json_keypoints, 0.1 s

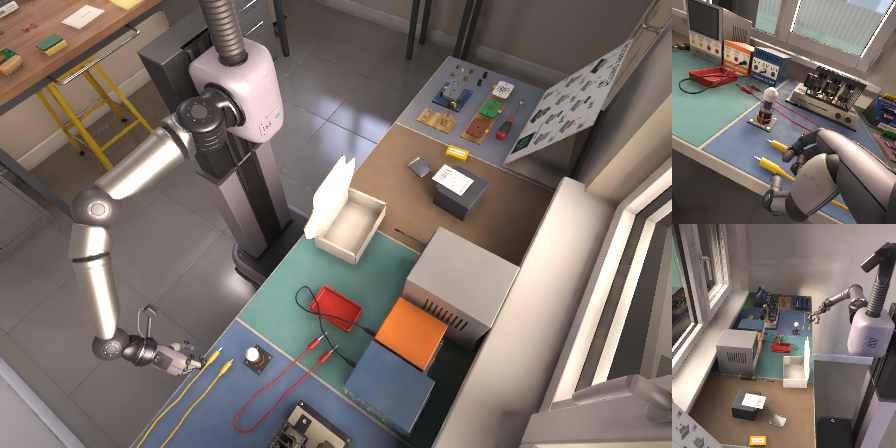R 271 -547 40, 5 48 -87, 99 -10 0, 12, tips 14 22 90, 14 57 91, 5 36 62, -8 34 56. Base. Camera 705 -504 1003, -32 40 -86, 83 56 -4
{"arm": {"points": [264.9, -605.6, 145.2, 255.5, -545.8, 40.4, 287.2, -549.1, 40.5], "thumb": [13.9, 22.1, 90.5], "index": [14.4, 56.8, 91.4], "middle": [5.1, 36.4, 62.4], "ring": [-8.2, 33.5, 55.6]}, "base": [0.0, 0.0, 0.000]}

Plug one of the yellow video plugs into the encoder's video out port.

{"arm": {"points": [265.6, -605.5, 145.3, 255.7, -545.8, 40.4, 287.5, -549.1, 40.4], "thumb": [14.1, 22.4, 90.5], "middle": [5.0, 36.4, 62.5], "ring": [-8.3, 33.5, 55.7]}, "base": [0.1, 0.0, 0.000]}
